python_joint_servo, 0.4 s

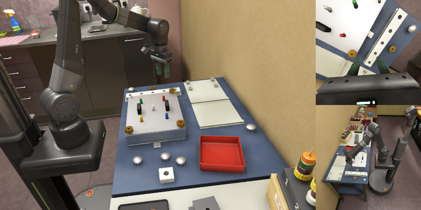R joints -38 32 85 0 63 3, 486 247 141, 0 0 -100, -58 82 0, 49. Torso joints 501. Base. Camera 438 -750 608, 0 84 -54, 99 -7 -10
arm.servo_j([-0.660, 0.566, 1.477, -0.005, 1.099, 0.048])
arm.gripper.move(0.049)
torso.move(0.501)
base.move(0.000, 0.000, 0.000)

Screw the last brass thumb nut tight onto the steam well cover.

arm.servo_j([-0.855, 0.594, 1.462, -0.002, 1.083, -0.011])
